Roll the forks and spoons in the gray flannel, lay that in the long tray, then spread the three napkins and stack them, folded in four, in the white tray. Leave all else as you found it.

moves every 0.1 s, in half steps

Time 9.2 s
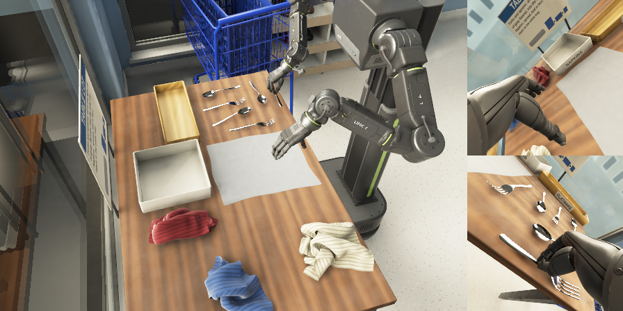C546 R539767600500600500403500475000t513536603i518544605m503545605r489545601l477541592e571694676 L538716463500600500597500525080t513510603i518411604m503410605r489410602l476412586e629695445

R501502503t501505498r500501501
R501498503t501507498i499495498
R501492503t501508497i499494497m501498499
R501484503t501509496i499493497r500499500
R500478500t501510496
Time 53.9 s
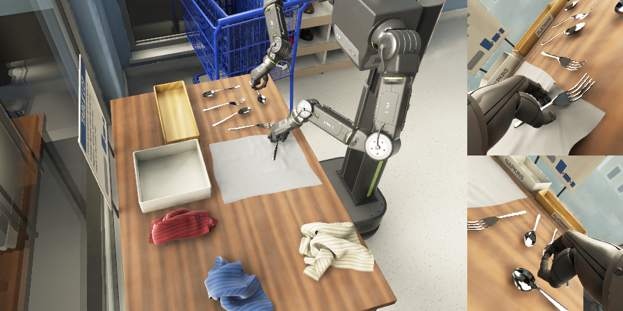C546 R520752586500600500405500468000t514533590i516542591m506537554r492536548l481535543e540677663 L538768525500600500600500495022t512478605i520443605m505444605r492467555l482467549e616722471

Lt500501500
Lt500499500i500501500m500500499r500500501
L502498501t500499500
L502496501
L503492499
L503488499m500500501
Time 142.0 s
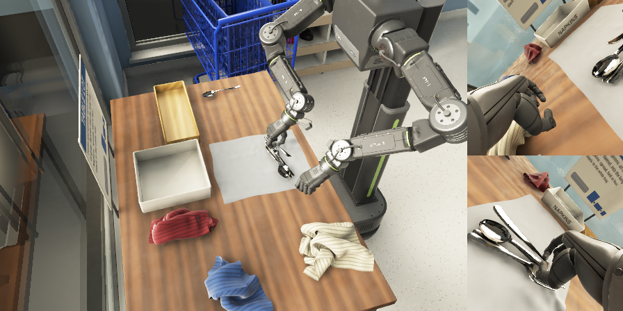C546 R534760507500600501406500467000t515531590i517545591m505537554r492535548l482534544e533691584 L555752450500600500597500525008t515475590i515446592m506463562r492466555l482468550e636664436

R518518485e521530494
R514520490e520530498
R508520494498498499500e519528500
R508520496e516526501
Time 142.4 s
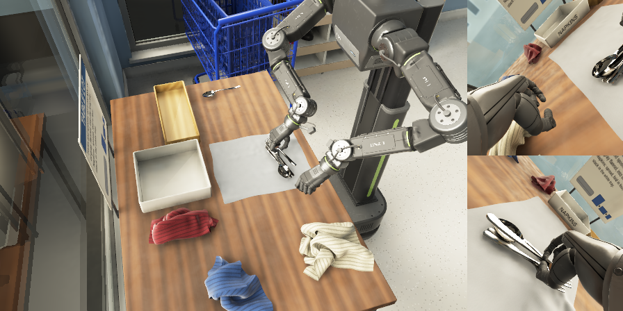C546 R536763505500600500407500464000t515531590i517545591m505537554r492535548l482534544e537696583 L555752450500600500597500525008t515475590i515446592m506463562r492466555l482468550e636664436

R504518499e516524501
R504514499e516524503
R504508501e514522503
R504506501e511520504
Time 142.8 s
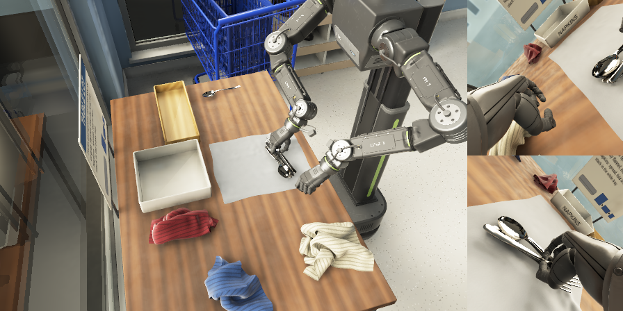C546 R537766504500600500407500463000t515530591i517545591m505537554r492535548l482534544e539699584 L555752450500600500597500525008t515475590i515446592m506463562r492466555l482468550e636664436

Re508514503
hold
hold
hold
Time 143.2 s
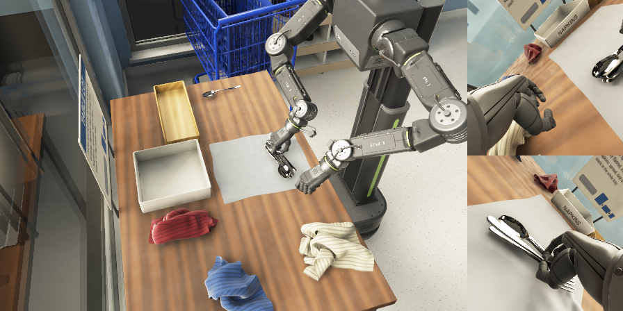C546 R537766504500600500407500463000t515530591i517545591m505537554r492535548l482534544e540701584 L555752450500600500597500525008t515475590i515446592m506463562r492466555l482468550e636664436

hold
hold
Rt501503499i500498499
Rt500501500i500499500
Rt500499500i500501500
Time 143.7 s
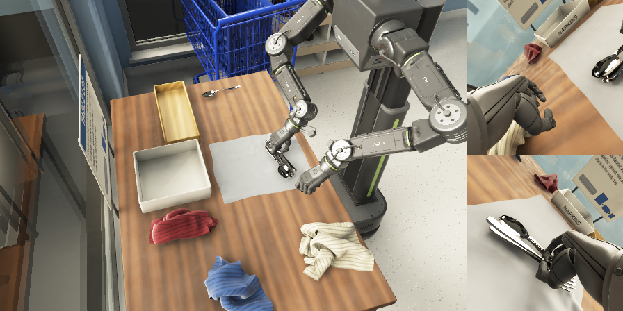C546 R537766504500600500407500463000t515530591i517546592m505537554r492535548l482534544e540701584 L555752450500600500597500525008t515475590i515446592m506463562r492466555l482468550e636664436

Rt500498500i500502500
Rt500497499i500502499
Rt500497500i500503500
Rt500496500i499507500m500499503r500500502l500500501
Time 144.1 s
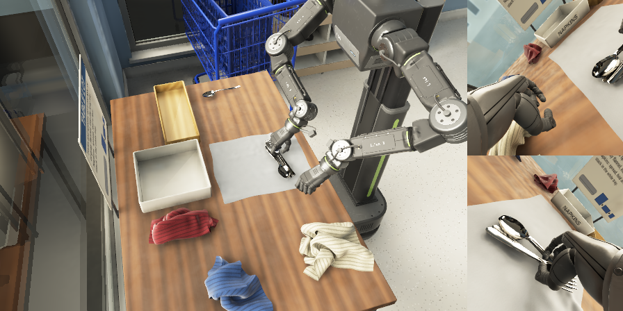C546 R537766504500600500407500463002t515528590i517547591m505537554r492535548l482534544e540701584 L555752450500600500597500525008t515475590i515446592m506463562r492466555l482468550e636664436

Rt500498500m500500505l500499503
Ri499505500m500499506r500499505
Rt499500500i498503501m500500505l501498503
Ri498503501r500500504l501499502
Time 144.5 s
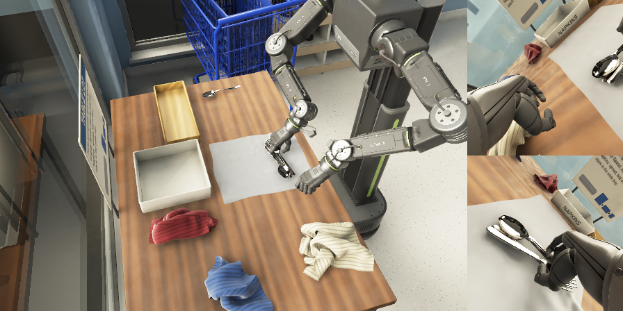C546 R537766504500600500407500463007t515525591i516554591m505536561r492534553l482533547e540701584 L555752450500600500597500525008t515475590i515446592m506463562r492466555l482468550e636664436

Rr500500502
Ri499501500r500500502l500500501
Ri500499500l500500501
Ri500498500
hold
